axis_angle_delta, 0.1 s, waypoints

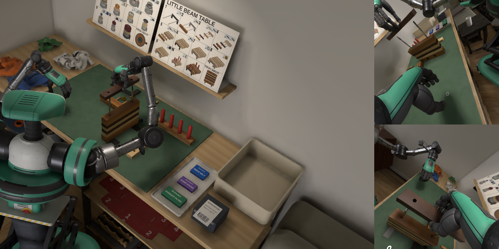R 509 -229 1124, 1 7 -100, 45 89 6, 32, tips 14 23 124, 21 71 125, 4 71 125, -13 71 121, -28 68 109. L 523 90 969, 0 0 -100, 9 100 0, 52, tips 15 -13 124, 21 -80 126, 4 -80 125, -12 -81 122, -28 -83 110. Base. Camera -882 -639 2232, 74 3 -67, 17 -98 14

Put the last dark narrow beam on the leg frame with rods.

right position: -0.5 -0.7 -0.9; rotation: -0.47 0.84 0.27 0.1; gripper: 1.8; thumb: 0.1 2.5 -0.8; index: 0.0 -1.5 -0.4; middle: 0.0 -0.7 -0.2; ring: 0.1 -0.4 -0.1; little: 0.0 0.0 0.0
left position: 0.0 0.0 0.0; rotation: 0.83 0.06 -0.55 0.2; gripper: 5.3; thumb: 0.0 0.1 0.0; index: 0.0 0.0 0.0; ring: 0.0 0.0 0.0; little: 0.0 0.0 0.0
base: 0.0 0.1 0.0
